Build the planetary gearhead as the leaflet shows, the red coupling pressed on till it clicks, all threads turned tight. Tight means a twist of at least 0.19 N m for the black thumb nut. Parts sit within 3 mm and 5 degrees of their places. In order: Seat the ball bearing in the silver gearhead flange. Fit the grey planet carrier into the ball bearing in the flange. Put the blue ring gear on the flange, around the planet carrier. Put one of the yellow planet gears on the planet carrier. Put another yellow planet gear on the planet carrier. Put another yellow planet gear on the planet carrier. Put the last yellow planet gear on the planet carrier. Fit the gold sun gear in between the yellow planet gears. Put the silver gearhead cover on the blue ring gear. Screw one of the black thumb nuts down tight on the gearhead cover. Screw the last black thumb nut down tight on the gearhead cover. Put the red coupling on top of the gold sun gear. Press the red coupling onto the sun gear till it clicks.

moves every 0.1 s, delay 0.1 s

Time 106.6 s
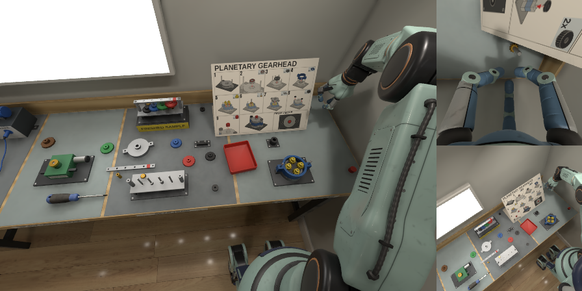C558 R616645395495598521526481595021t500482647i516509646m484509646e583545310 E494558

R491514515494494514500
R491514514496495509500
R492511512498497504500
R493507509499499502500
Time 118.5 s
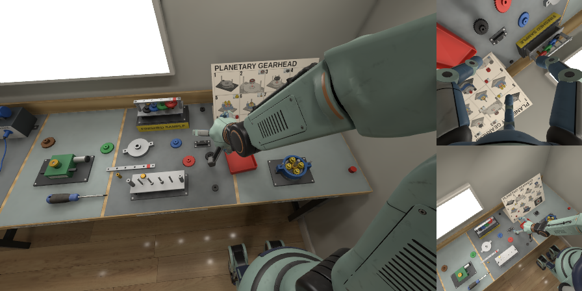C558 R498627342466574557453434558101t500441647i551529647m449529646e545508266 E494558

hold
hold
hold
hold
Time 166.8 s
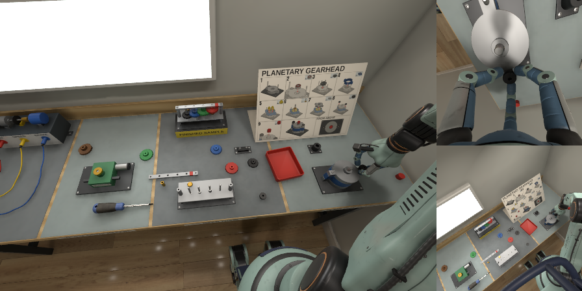C558 R631652322500600500555500584026t500480645i519508647m483515647e588523285 E494558

R500500500500441500500i502502500
R500500500499441499500t500499501i500502500m498498500
R500500500499441499500t500498501
R500500500500442499500m499498500
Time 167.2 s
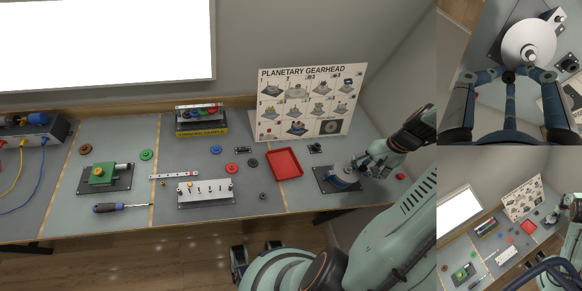C558 R631652322500600500469500595029t500478646i521511647m481514647e588523285 E494558

R500500500500441500500m499499500
R499500500499441500500
R500500500499444499500t500504500i496498500m504497500
R500500500500451499500
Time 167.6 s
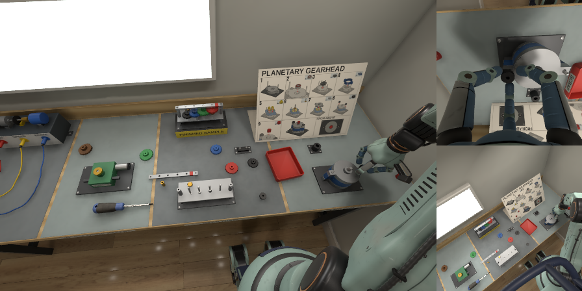C558 R631652322499600500407500536030t500477646i520511646m480512647e588523285 E494558

R500500500500470500500t500504500i496498500m504497500
R500500500500504500500t500499500i496498500m505497500
R499500500500533500500i496498500m505497500
R499500500501550500500i496498500m500499500
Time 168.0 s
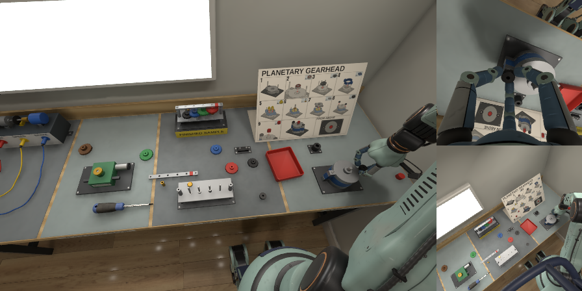C558 R631652322500600500401500515022t500478647i515509647m485510647e588523285 E494558

R500500500501557500500t500505498i497498498m504496497
R501500500500558501500t500510496i493496495m509492494
R501500500500558501500t500513495i489494493m514488491
R500500499501559501500
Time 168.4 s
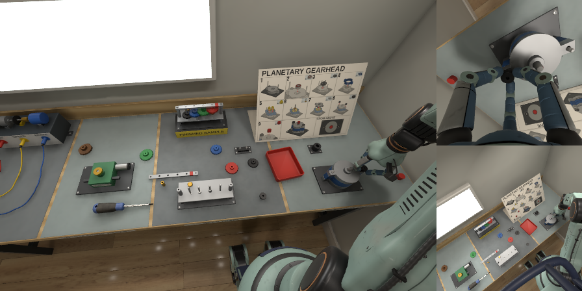C558 R631652322500600500447500585020t500480646i514507646m486511647e588523285 E494558

R500500499501559501500i489494494m513486491
R500500499500558501500t500510496m512486492
R500499499500559501500i488494494
R499499498500559501500
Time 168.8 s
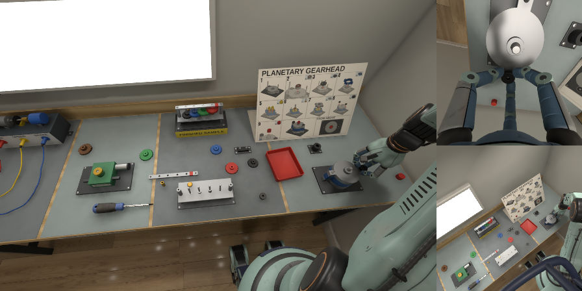C558 R631652322500600500533500595019t500481646i513507646m486512647e588523285 E494558

R499500498500558501500
R499500498500559501500i488494493m512484491
R498499498500559501500
R498499498500559500500
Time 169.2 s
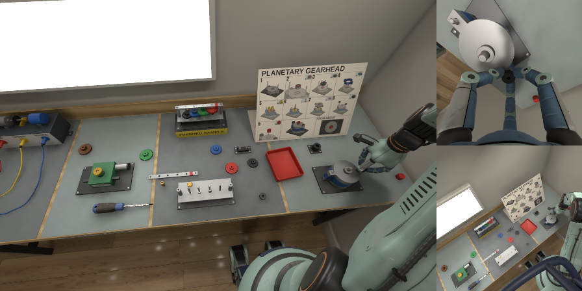C558 R631652322500600500594500535019t500482646i514508646m486512647e588523285 E494558

R497500498500559500500
R497500498501558501500
R497499499501559501500
R497499499500559501500
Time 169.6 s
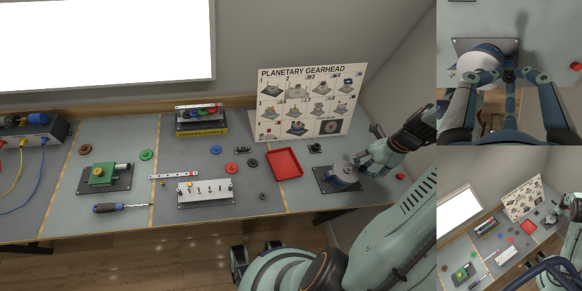C558 R631652322500600500585500448019t500482646i514509646m486511647e588523285 E494558

R497499499500558501500
R497499500501559501500i486494493m511484491
R497499500501556501500t500505498i491496496m508492496
R497499500500549500500t500501499i498499499m501498499
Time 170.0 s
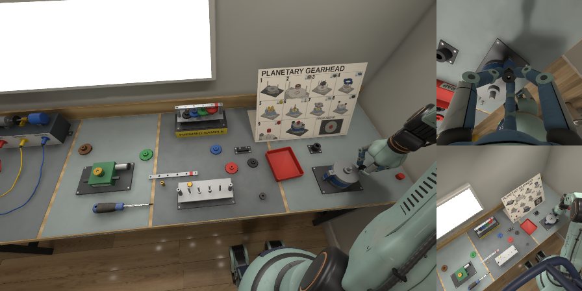C558 R631652322500600500513500401019t500481646i515508646m487511646e588523285 E494558

R497499501500536500500t500499500i501501500m498501500
R498500501500519500500t500497500i503503500m496502500
hold
R499500500
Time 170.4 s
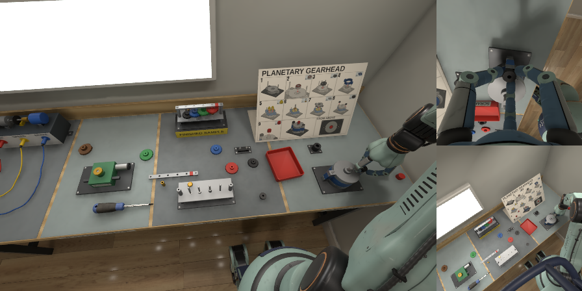C558 R631652322500600500469500405025t500478646i519510647m485512646e588523285 E494558

Rt500501500
R500500500500493500500
R500500500500477500500
R500500500500462500500
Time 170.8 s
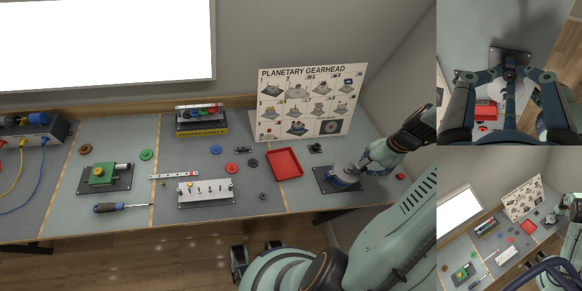C558 R631652322500600500478500402027t500479646i519511646m483513647e588523285 E494558

R500500500500451500500
R500500500499444500500
R500500500499441499500
R500500500500441499500
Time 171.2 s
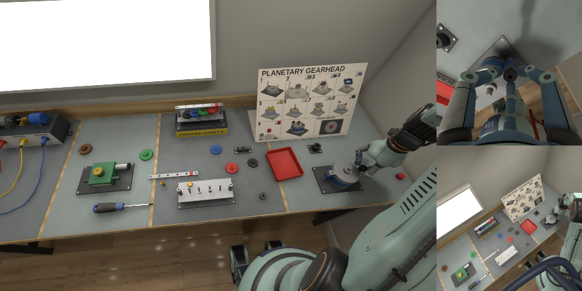C558 R631652322500600500552500415027t500479646i519512647m483513647e588523285 E494558

R500500500500441500500
R500500500500441500500i499499500
R500500500500441500500
R500500500499441499500
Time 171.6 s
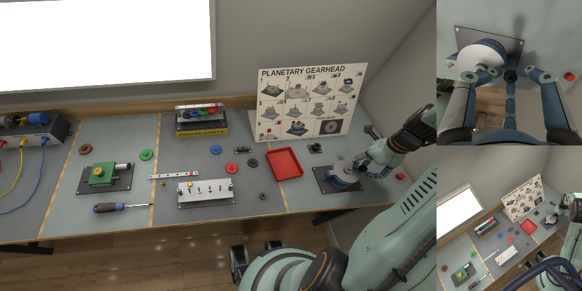C558 R631652322500600500599500487027t500479646i519511647m483513647e588523285 E494558

R500500500499441499500i501500500m498501500
R500500500499441500500
R500500500500442500500
R500500500500441499500t500499500m499499500
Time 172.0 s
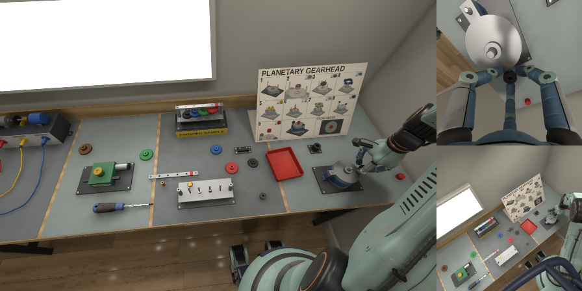C558 R631652322500600500572501569028t500479646i519511647m482514647e588523285 E494558

R500500500500441499500m499498500
R500500500499441500500t500498500m499498500
R500500500499442500500i501501500
R500500500500441499500m499499500
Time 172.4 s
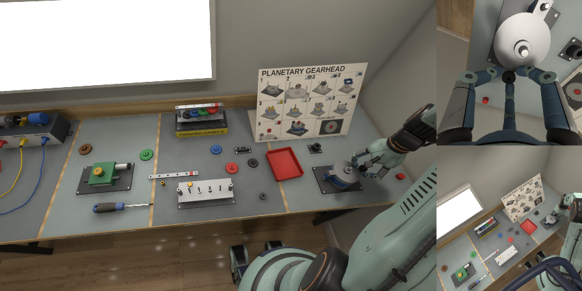C558 R631652322499600500492500600029t500477646i519511647m480512647e588523285 E494558

R500500500500440499500
R500500500499441499500
R499500500499442499500
R500500500500444500500t500504500i496497500m505497500
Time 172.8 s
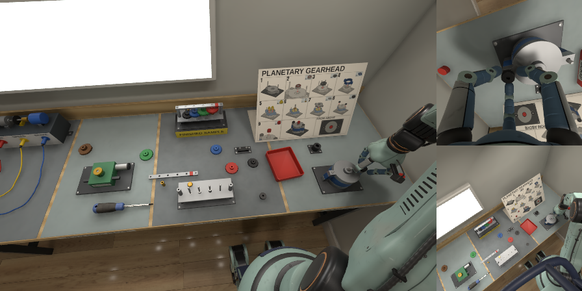C558 R631652322500600500417500555030t500477646i520512646m480512647e588523285 E494558

R500500500500451500500i496497500
R500500500500470499500t500502500i496497500m505497500
R500500500500504500500t500499500i496497500m505497500
R499500500500533500500i496498500m501500500
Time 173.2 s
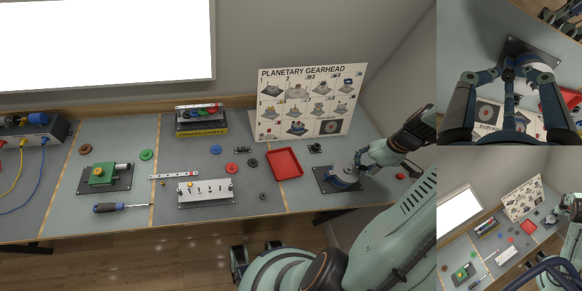C558 R631652322500600500400500503023t500479647i516509647m484509647e588523285 E494558

R500500500500549500500i498499500
R500500500500556501500t500506498i495498498m506495497
R501500500501559501500t500510497i490495495m511492494
R501500500501559500500t500512495i487493492m515489491
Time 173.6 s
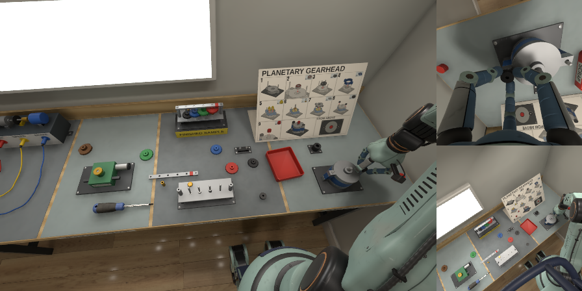C558 R631652322500600500429500570020t500479646i514507647m485511647e588523285 E494558

R500500499500559500500
R500500499500559501500m514487492
R500500499501558501500t500509496m513487492
R500499498501559501500
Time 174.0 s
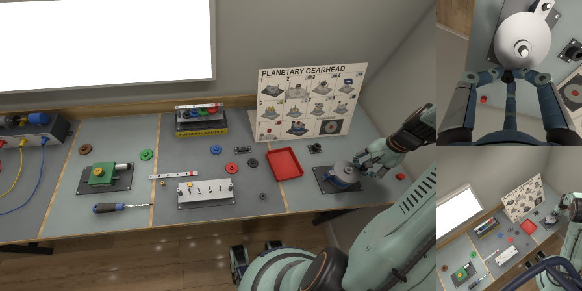C558 R631652322500600500510500599018t500481646i513508646m487512647e588523285 E494558

R499499498500559501500
R499500498500558501500
R499499498500559501500
R498499497500560501500m512485492
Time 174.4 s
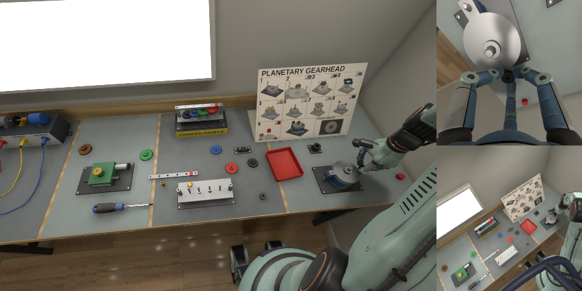C558 R631652322500600500584500555019t500481646i513508646m487513647e588523285 E494558

R498500498501560501500
R497499498501559501500
R497499498500558501500
R497500499500558501500
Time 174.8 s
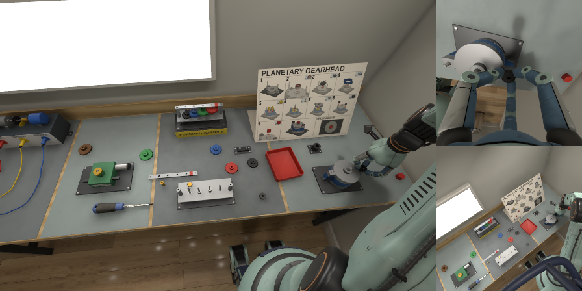C558 R631652322500600500595500468019t500482646i514508646m487513647e588523285 E494558

R497499499500559501500
R497499499500559501500i486494493
R497499500501559501500
R497499501501556500500t500505498i491497496m507492496
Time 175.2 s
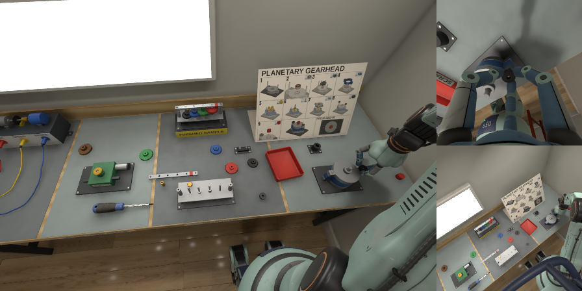C558 R631652322500600500534500406019t500481646i515507646m488512647e588523285 E494558

R497499501500549500500t500501499i498499499m501498499
R497499501500536501500t500499500i501501500m498501500
R498499501500519501500t500497500i503502500m496502500
Rt500497500
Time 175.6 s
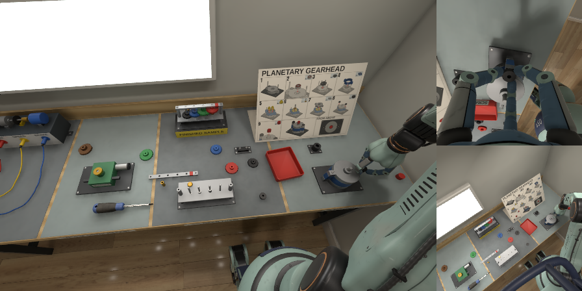C558 R631652322500600500471500404023t500480646i519508647m487513647e588523285 E494558

Rm497501500
Rt500501500
R500500500500493500500i499501499
R500500500500478499500
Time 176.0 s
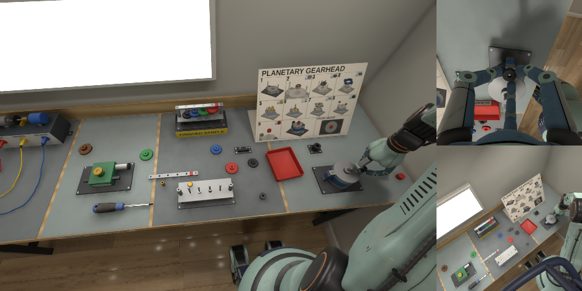C558 R631652322499600500471500404027t500478646i520509647m484514647e588523285 E494558

R500500500500462499500
R500500500500451500500
R500500500500444500500i500499500
R500500500500441499500
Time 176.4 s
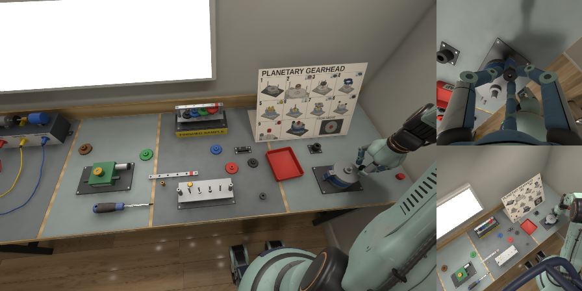C558 R631652322500600500531500405027t500479646i519511646m484514647e588523285 E494558

R500500500499441499500
R500500500499442500500
R500501500499442500500
R500500500500441500500
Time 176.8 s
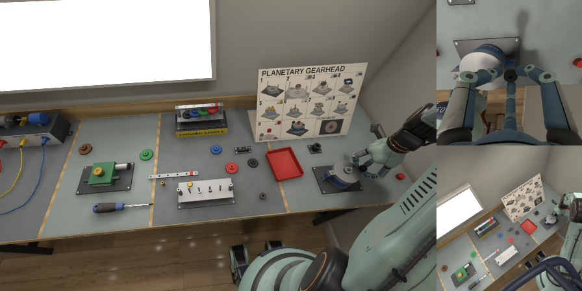C558 R631652322500600500593500463027t500479646i520510646m484514647e588523285 E494558

R500500500500441500500i501500500m499501500
R500500500500442499500t500499500i501501500m497500500
R500500500500442499500
R500500500499442499500m497498500
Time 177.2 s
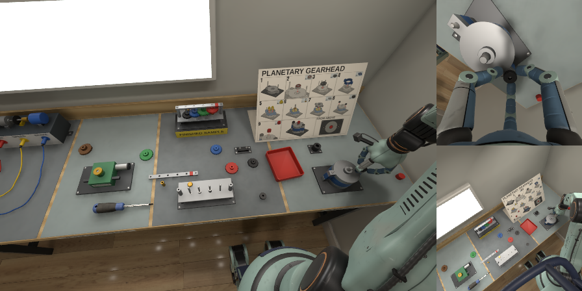C558 R631652322500600500587500549028t500478646i520510646m482514647e588523285 E494558

R500500500499442500500t500499500i500501500
R500500500499441500500m499498500
R500500500500442499500
R500500500500442499500
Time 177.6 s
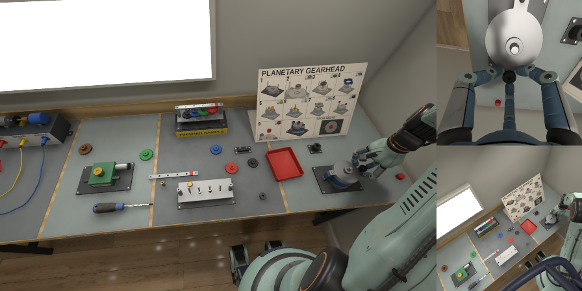C558 R631652322500600500517500599030t500477646i520511646m480512647e588523285 E494558

R500500500499442500500
R500500500499441500500
R500500500500442499500
R500500500500443499500
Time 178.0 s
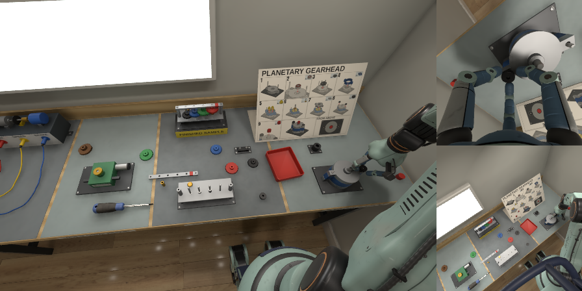C558 R631652322499600500435500576029t500477646i519511646m480512647e588523285 E494558

R499500500499442499500
R500500500499442499500
R500500500500445500500
R500500500500452500500
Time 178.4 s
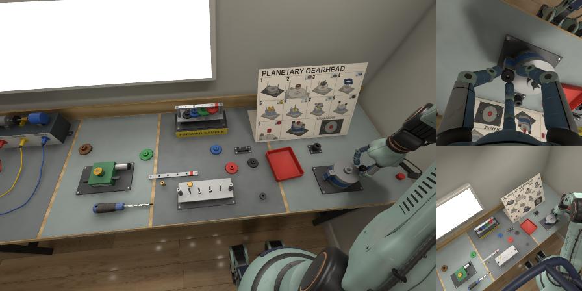C558 R631652322500600500400500498030t500477646i520511646m480512647e588523285 E494558

R500500500500463500500t500504501i496498501m504497500
R500500500500481500500
Rt500504500i496498500m504497500
Rt500499500i495497500m505497500
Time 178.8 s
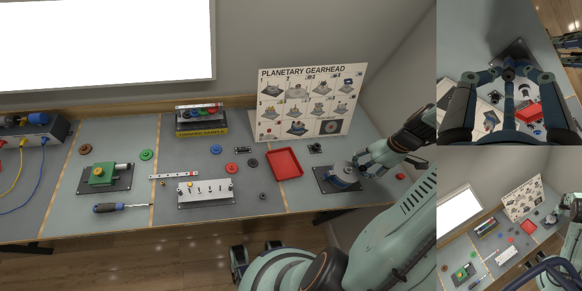C558 R631652322499600500410500456024t500479647i517510647m483510647e588523285 E494558

Ri495497499m505497500
Rt500499499i499499499m502499499
Rt500511496i489494494m510495495
Rt500521490i478488486m521489486
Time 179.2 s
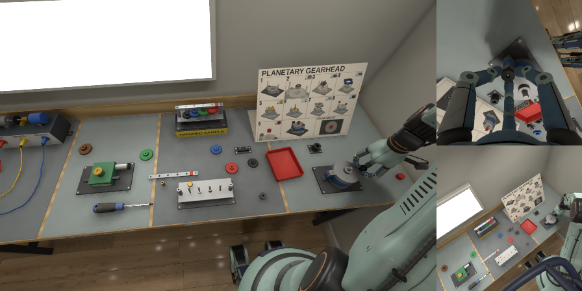C558 R631652322499600500410500456021t500478647i516509647m485508647e588523285 E494558

Rt500528485i469482476m530483477
Rt500525487i471483478m528484479
Rt500518491i478487485m521488486
Ri478487486
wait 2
R499500500500522500500
R499500500500545500500
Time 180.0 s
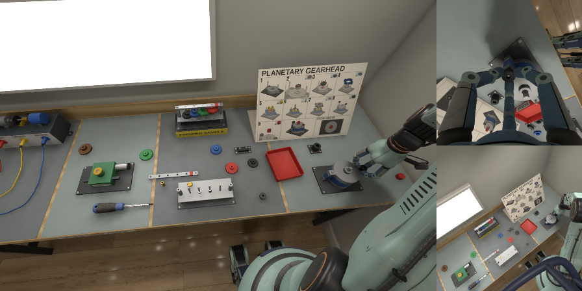C558 R631652322499600500410500456018t500481646i514508646m487508646e588523285 E494558

R500499500500553500500t500519490i476486484m522486485
R500499499500554501500t500522489i474485482m524485482
R499500499501554501500t500524487i471483479m527483479
R499500499501553501500t500525486i470483477m529482477
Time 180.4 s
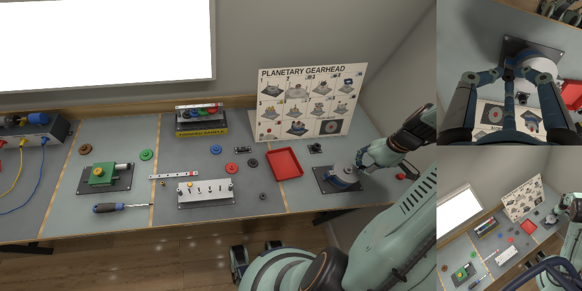C558 R631652322500600500404500528018t500481646i514508646m487508646e588523285 E494558

R499499499500554501500
R499499499500553501500i471483478
R499499498500553501500
R498499498500553501500
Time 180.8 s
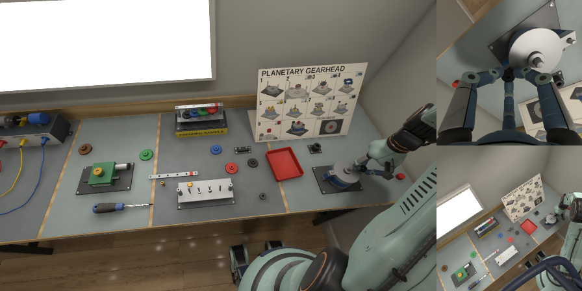C558 R631652322500600500455500589017t500481646i513508646m486507646e588523285 E494558

R498499498500554501500
R498499498500551501500
R498499499500542500500i472480478m530483477
R498499499500531500500
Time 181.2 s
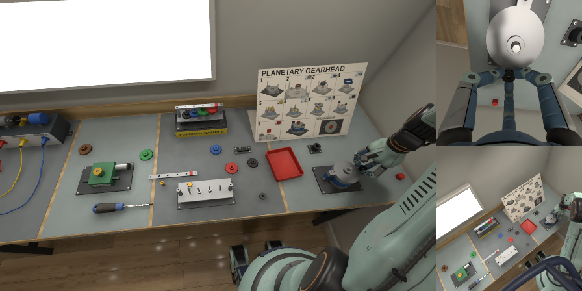C558 R631652322500600500532500595017t500482646i513510646m485508646e588523285 E494558

R498499499500527501500
R497499499500525501500
R497499499500525500500
R497499499501525500500
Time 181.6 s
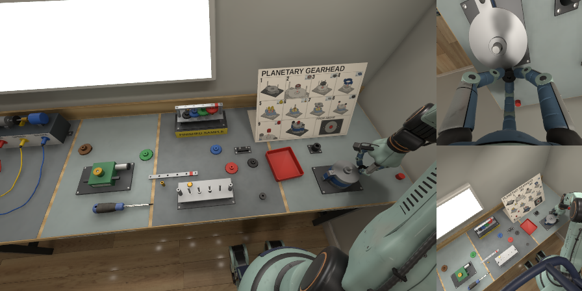C558 R631652322500600500569500572017t500483646i513509646m486509646e588523285 E494558

R497499499501525501500
R497499499500525501500t500522487i471480476m530481476
R497499500500525501500
R497499500500525501500
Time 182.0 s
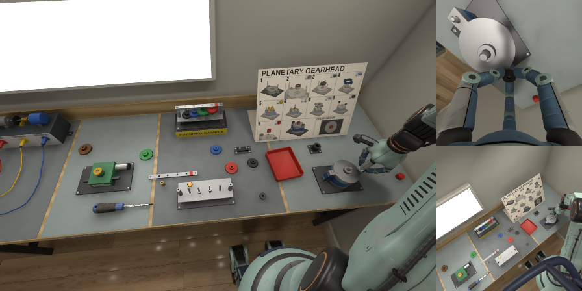C558 R631652322500600500591500541017t500483646i514509647m486509646e588523285 E494558

R497499500500525500500
R497499500500525500500
R497499500500525501500
R498499500500525501500
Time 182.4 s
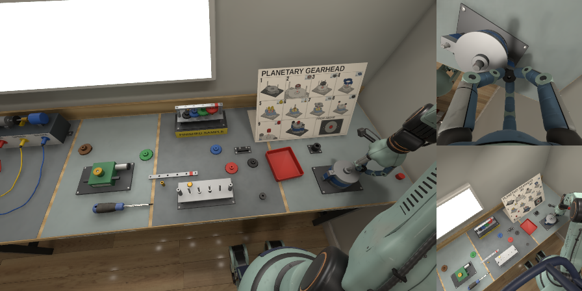C558 R631652322500600500600500503017t500483645i514509647m487510646e588523285 E494558

R498499500500525501500
R497499500500525500500
R498499500500525500500t500521488i469482476m528479476
R498499501501525501500
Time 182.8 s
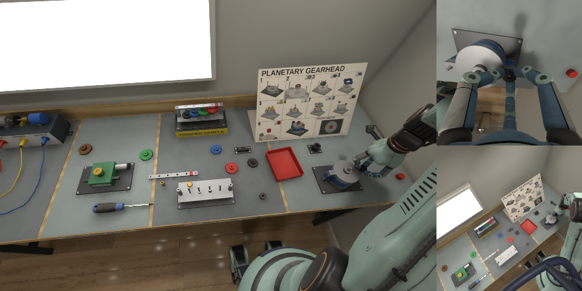C558 R631652322500600500594500466017t500483645i515509647m488510646e588523285 E494558

R498499501501525501500
R498499500500526500500
R498499501500525500500
R498499501500525501500
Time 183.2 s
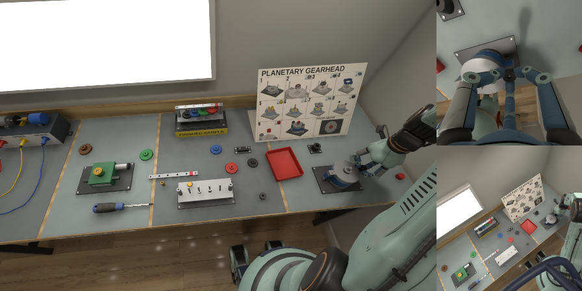C558 R631652322500600500574500433017t500483646i515509647m487509646e588523285 E494558

R498499500500525501500
R498499501500525500500
R498499501500525500500i468483475m527480477
R498499501501525500500
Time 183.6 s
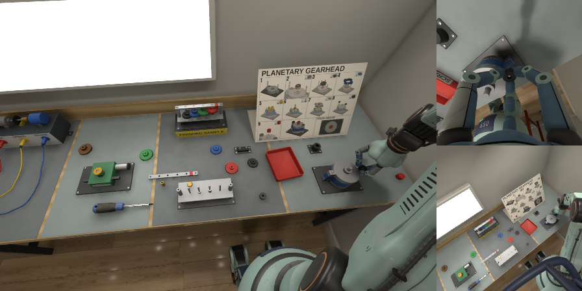C558 R631652322500600500543500410017t500483646i515508647m488509646e588523285 E494558

R498499501501525500500
R499499501500525501500
R499499501500525501500
R499499500500525500500i467484475m526479478
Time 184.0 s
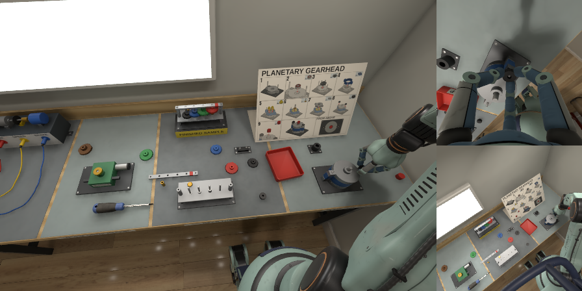C558 R631653322500600500507500400017t500483646i516508647m488510645e588523286 E494558

R499499500501525500500
R499499501501524501500
R499499501500518501500i466486475m525478478
R499499501500512500500
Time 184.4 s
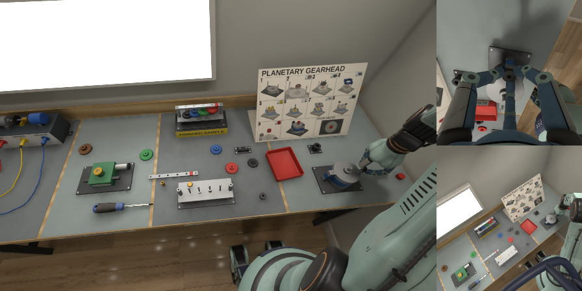C558 R631653322500600500470500405017t500482646i516507647m489509645e588523285 E494558

R499499500500509500500
R500500500500497500500
Ri465488475m524478479
hold
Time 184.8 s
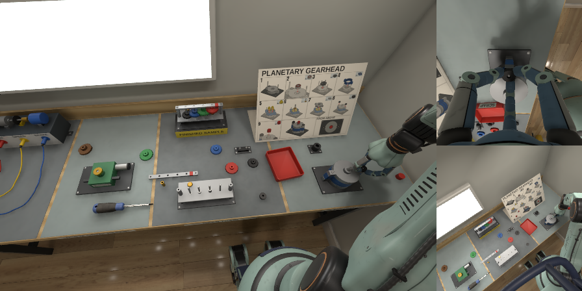C558 R631653322500600500462500408017t500482646i516507646m489509645e588523285 E494558

hold
hold
R499500500500513500500
R499500500500524501500
R500500500500517501500
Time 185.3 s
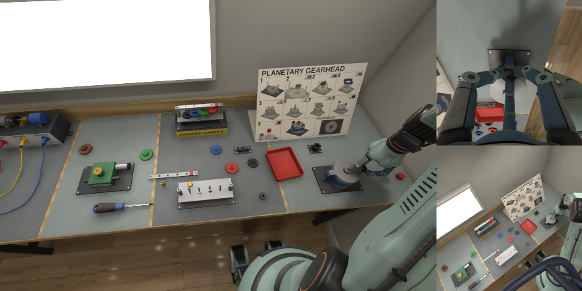C558 R631653322500600500457500410017t500482646i516508646m488509645e588523285 E494558

R500500500500507500500t501524488i465486475m523478479
Rt501524487i470482476
hold
Rt501524487i471481477m522478479
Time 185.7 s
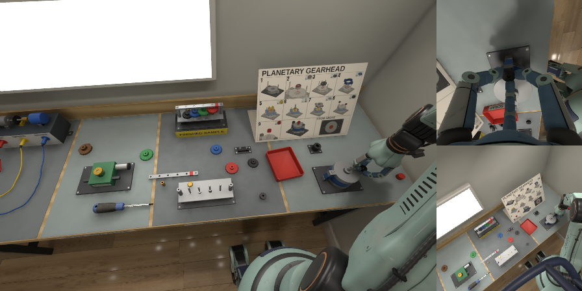C558 R631653321500600500444500417016t500481646i512511646m489508645e588523285 E494558

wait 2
Rt500513494i484489490m513489491
Rt500501500i499500500m501500500
Rt500498500i501501500m498501500
Rt500496500i503502500m496501500
hold
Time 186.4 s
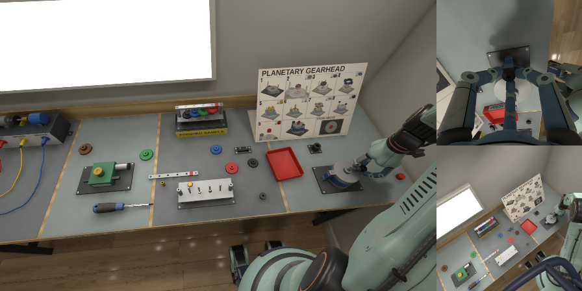C558 R631652322500600500443500418021t500478647i514512646m487510646e588523285 E494558

hold
Rt500501500
Ri502500500m497501500
Rt500501500i503500500m496502501
Ri503499500m496501501
R500500500500492500500i503499500
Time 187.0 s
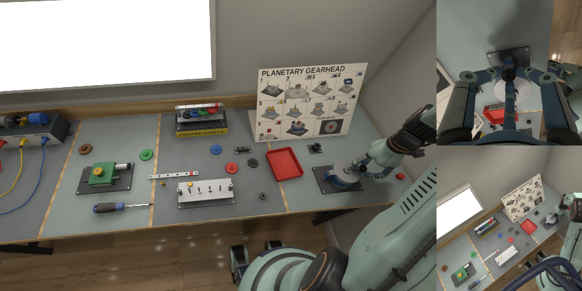C558 R631653322500600500443500418027t500477647i517513646m483511646e588523285 E494558

R500500500500478500500
R500500500500466500500m499501500
R500500500500457500500m498502500
R500500500500453499500
